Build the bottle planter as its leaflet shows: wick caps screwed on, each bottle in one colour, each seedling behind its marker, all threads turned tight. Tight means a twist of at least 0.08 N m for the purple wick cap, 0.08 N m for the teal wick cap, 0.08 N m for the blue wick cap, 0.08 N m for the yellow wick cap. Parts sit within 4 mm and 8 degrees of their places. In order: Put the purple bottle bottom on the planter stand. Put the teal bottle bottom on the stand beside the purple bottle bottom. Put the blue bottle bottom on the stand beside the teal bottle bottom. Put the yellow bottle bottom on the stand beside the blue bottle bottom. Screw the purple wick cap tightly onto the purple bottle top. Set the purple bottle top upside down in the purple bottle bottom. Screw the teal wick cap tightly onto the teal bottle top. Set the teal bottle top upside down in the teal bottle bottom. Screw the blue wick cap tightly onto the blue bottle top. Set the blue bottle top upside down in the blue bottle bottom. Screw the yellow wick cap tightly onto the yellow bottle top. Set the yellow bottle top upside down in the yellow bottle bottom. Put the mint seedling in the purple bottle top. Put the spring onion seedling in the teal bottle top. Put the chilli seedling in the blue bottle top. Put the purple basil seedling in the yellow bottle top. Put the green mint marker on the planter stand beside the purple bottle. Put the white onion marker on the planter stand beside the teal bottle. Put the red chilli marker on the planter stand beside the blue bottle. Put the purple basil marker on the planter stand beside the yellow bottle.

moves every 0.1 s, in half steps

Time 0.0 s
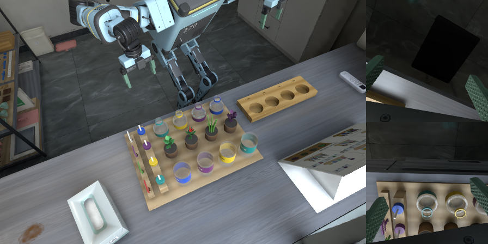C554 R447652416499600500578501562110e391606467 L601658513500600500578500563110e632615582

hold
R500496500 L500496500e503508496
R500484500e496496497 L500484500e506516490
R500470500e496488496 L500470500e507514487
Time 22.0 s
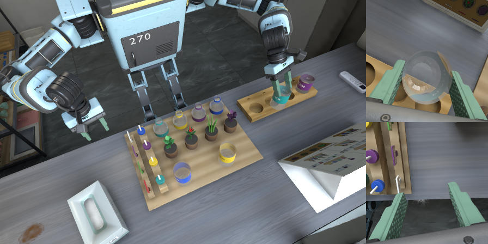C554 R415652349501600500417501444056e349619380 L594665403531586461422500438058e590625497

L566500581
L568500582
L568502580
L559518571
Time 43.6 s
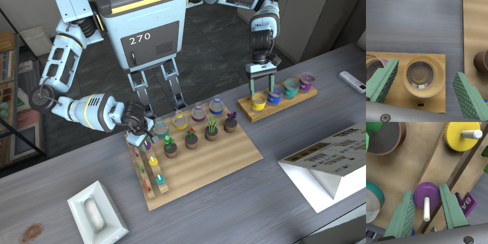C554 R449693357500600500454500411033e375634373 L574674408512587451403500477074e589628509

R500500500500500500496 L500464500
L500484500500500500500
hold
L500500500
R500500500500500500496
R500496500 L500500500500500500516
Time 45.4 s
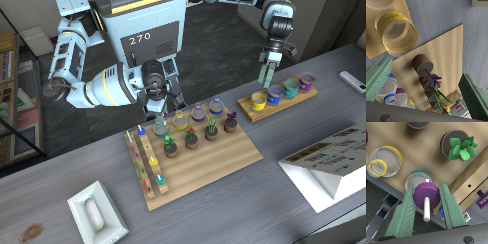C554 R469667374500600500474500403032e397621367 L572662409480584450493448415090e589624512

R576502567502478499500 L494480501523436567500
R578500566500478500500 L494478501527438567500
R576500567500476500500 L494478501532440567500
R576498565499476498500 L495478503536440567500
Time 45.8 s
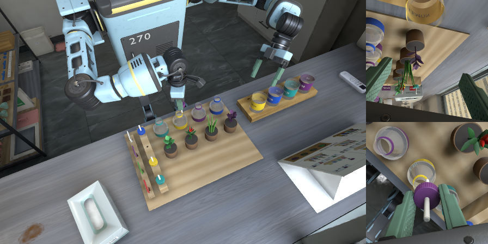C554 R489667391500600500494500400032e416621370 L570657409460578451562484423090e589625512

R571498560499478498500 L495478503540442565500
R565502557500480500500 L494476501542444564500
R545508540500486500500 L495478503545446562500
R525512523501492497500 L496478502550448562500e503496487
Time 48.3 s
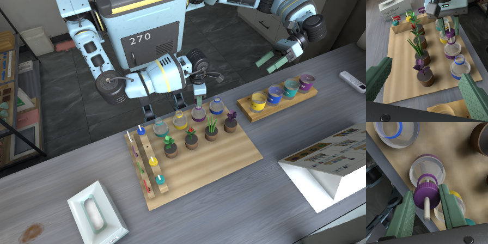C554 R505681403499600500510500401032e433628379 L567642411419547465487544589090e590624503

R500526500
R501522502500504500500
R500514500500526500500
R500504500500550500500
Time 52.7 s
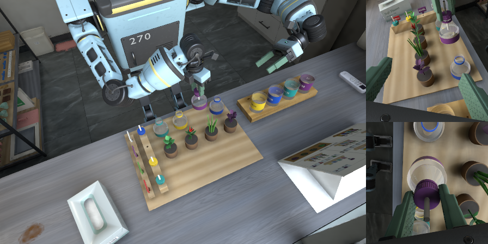C554 R504662401509599504570496429032e432639383 L567642411419547465487544589090e590624503

R486460473506436450500e406486451
R486474473498422447500
R489478474489418443500e415538492
R489478474481420440500e417542500
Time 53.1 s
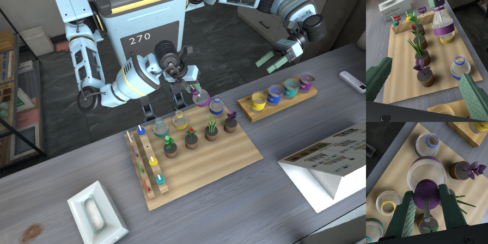C554 R502655396538591516589469468032e412640376 L567641410419547465487544589090e590624503

R486478473475428438500
R486476473471434438500
R487476475467440438500 L488498495499500503500
R488476477462448439500 L474498489497500508500e499500498
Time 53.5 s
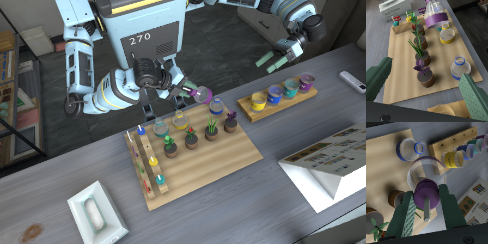C554 R499649390567569529562427529032e395648378 L566641410419546465487544589090e590624503

R487478475460454439500 L460496482496500511500
R487478475458458439500 L443492475494500514500
R486478476458464439500 L428492469493500517500
R486476476455470438500 L423492467492500520500
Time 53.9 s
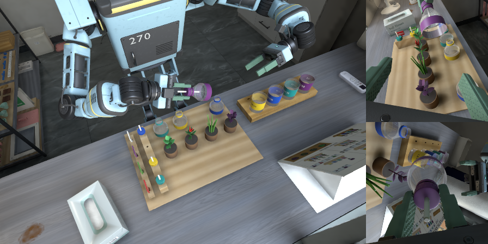C554 R496644385583544536511425566032e385655383 L554640405414536463482546587090e589627501

R486476476451474435500 L422492466490500521500
R486476476450480436500e508560552 L419492465490500521500
R486476476444484434500e547580575 L414490463490500521500
R485480479441490438500e558572574 L411490462491500522500
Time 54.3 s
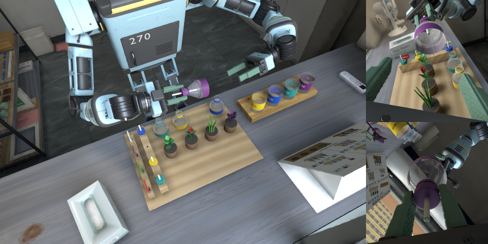C554 R492638380591515539468462587032e387668395 L535638397410520461475549583090e586636495

R487486484450494449500e539542550 L413488461489498523500
R492490488461498464500 L419490465491498522500
R497494495478500480500 L437492474493500517500
L458496483495500512500e486518476
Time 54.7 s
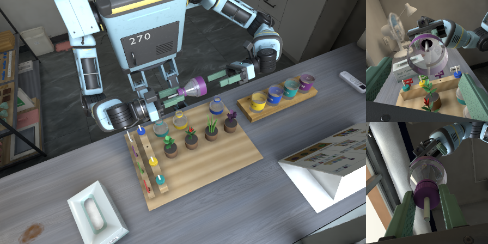C554 R490636377592500540460499592032e393674402 L518636389408502460466550580090e581645486

R501500502 L482498491e495504489
L496498497
hold
hold
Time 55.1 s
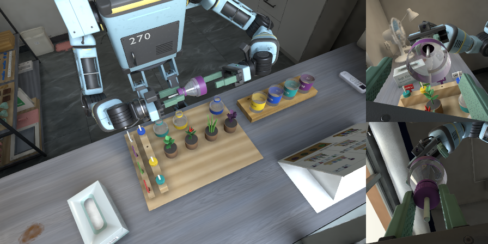C554 R490636377592500540460500592032e393674402 L515635388408500460465550579090e580646485

hold
L487502497501500497497
L474502493502500495500
L465502489503500496497
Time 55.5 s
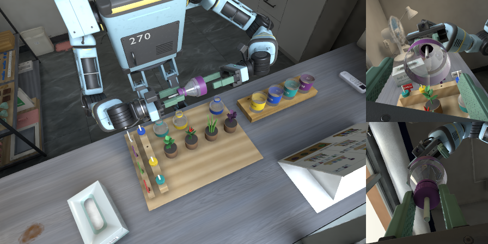C554 R490636377592500540460500592032e393674402 L513636387408502460466550580087e580645484

L461502486
L466502486499500498497
L474498489
L486500494500500500497
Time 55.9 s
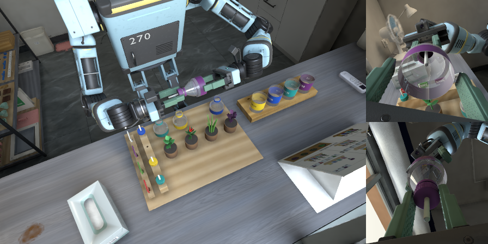C554 R490636377592500540460500592032e393674402 L505636384409503460467550580081e578646479

hold
L503500501500498500497
hold
L500500500
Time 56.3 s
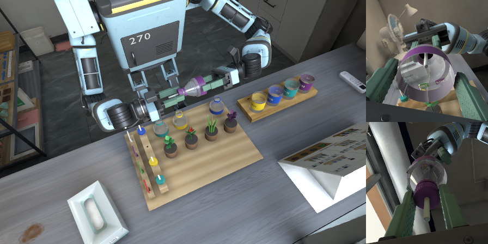C554 R490636377592500540460500592032e393674402 L505636384409503459466550579075e578646479

L499500498500500500497
L498500496
L496500496500500500497
hold
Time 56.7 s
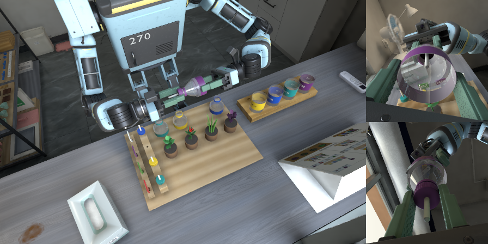C554 R490636377592500540460500592032e393674402 L504636384409503459466550579069e578646478

L499500498500500500497
hold
L500500500500500500497
hold
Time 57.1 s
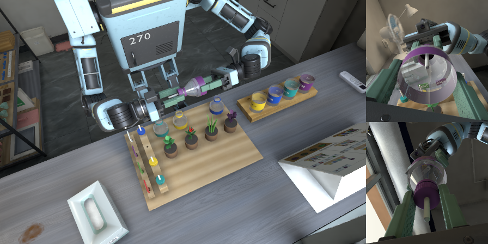C554 R490636377592500540460500592032e393674402 L504636383409503459466550579066e578647478

L500500500500500500497
hold
L500500500500500500497
R500500500504500503500 L500500500497500499500
R500500500523500511500 L500500500477502489497
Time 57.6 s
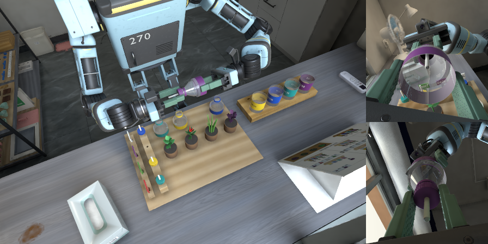C554 R490636377592500540460498592032e392674402 L504636383409503459466551579063e578647478

R500500500548498520500 L500500500451502478500
R500500500572498531500 L498500501430502468497e487520500
R500500500584498538500 L500500500415502460500
R500500500590498540500 L500500500409502459500
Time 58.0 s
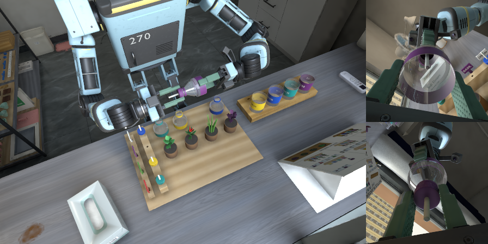C554 R491636377592500540466447578032e390673401 L504636383409503459484588544062e575651478

R500500500592498541500 L500500500408504459497e479530497
R499498498591498541500 L500500500409504459500
R499498498588498541500 L500500500410502460500
R498498501583498536500 L500502500413502461500
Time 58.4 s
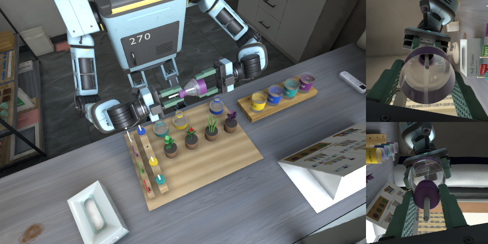C554 R491636377591500541490403523032e387670398 L504636383409503459514596476062e569658477

R498500501573500533500 L500502500417502461500e483518497
R500498500552500523500 L500500500424502465500
R500498500535500516500 L500500500432502467500
R500500500520500508500 L500502500441500472500
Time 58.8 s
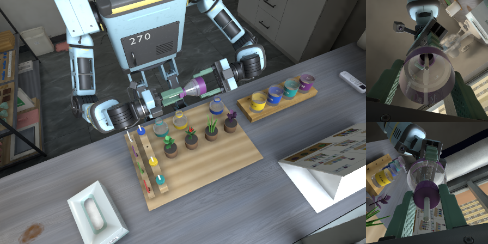C554 R491636377591501540510403479032e385669396 L504636383409503460535555424062e565662476

L500502500444500474500
L502502499447500475500
L502500499448500477500
L500500500450502476500e492506497
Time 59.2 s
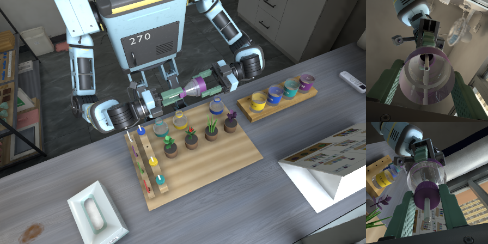C554 R491636377591500540510403478032e385669396 L504636383409503459541514410062e561665476

L500500500450502476500
L500500500451502478500
L500500500453500479497
L499500498456500480500
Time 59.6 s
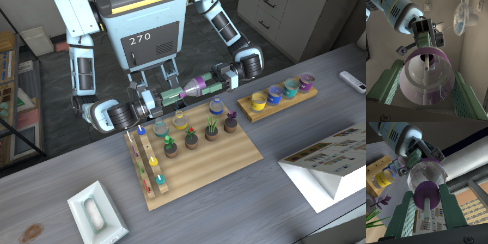C554 R491636377592500540510403478032e385669397 L504636383409503459539475411062e559667475

L498500501457502481500
R500500500 L500500500462500483500
L500500500465500484500
L500500500471500488500
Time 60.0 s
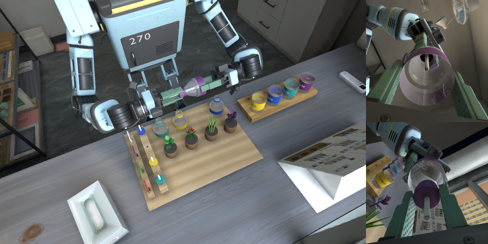C554 R491636377591500540510403479032e385669397 L504636383409503459534450420061e557668475

R500500500503500501500 L499500498479500490500
hold
hold
L500500500497500499500
hold
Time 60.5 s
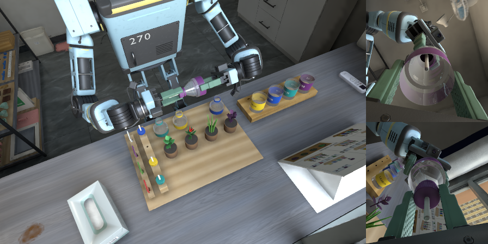C554 R490636377592500540510403478032e385669397 L504636383409503459531441425061e556669474

hold
R500500500500500500524
hold
hold
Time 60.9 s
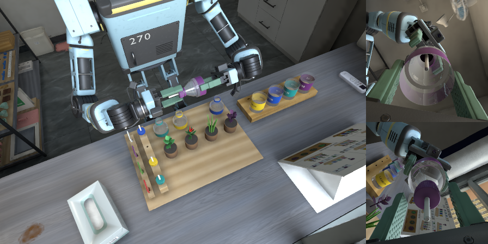C554 R490636377592500540510403478056e385669397 L504636383409503459531441426061e556669474

hold
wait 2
R489500496 L517498507e513492509
R478500489 L538494517502500499500
R468502481499500503500 L561494527504500494500
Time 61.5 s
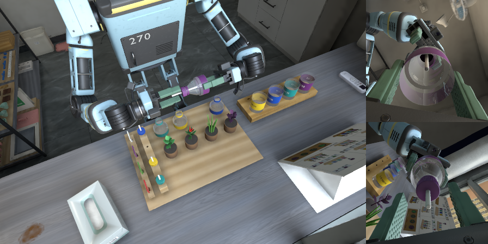C554 R488636376592500540510403478056e383669397 L508635385409504459531441425061e559667476

R460508473495500507500 L578496534507500487500
R459514463473498509500 L589498538511500478500
R463518454449494510500 L596502539515500472500
R476522452425488507500 L599506540519500470500
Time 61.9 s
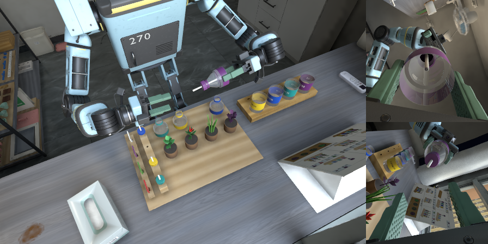C554 R480638369591511540515401492056e378664392 L524635392410518459524443422061e570659483

R487526457409482501500 L599508540522500469500
R493526459405474499500 L600506541522498469500
R493524459408468500500 L600506541522496469500e546434528
R492524457409462501500 L600506541521496467500
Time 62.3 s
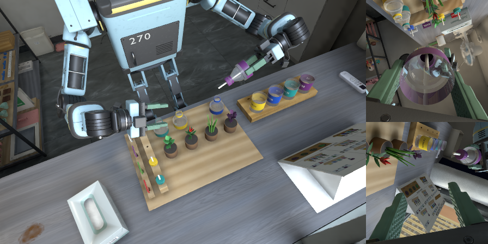C554 R477643359584539538511419557056e380655384 L547636401418544463513452413061e581645490

R491524455410456503500 L601506541521496467500
R491524455414450503500 L601506541521496467500
R492522457418444506500 L601506541521496467500
R490522458423438508500 L602506542521494467500e523436520
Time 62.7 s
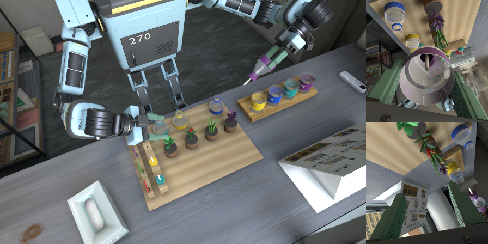C554 R474649349568567530478479595056e385646377 L572638411436571471505466406061e587633493

R489522456426434509500 L602504542521494467500e523428524
R489522456429430511500 L605502543520494465500e518436518
R488522454435424513500 L604504541519492466500e513446512
R488518454441420516500 L604502541519492466500e509450509
